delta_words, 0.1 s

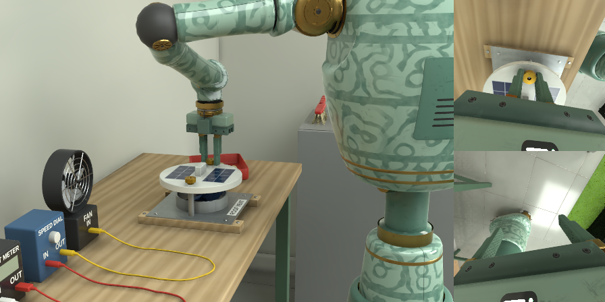R 602 554 1761, 0 100 0, 97 0 25, 110. L -46 431 1479, 0 100 0, 93 0 -36, 23. Base. Camera 545, 0 27 96, 100 1 0

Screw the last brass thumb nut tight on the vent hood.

R right 0 L right 0 cw 11 close 23 B500500500
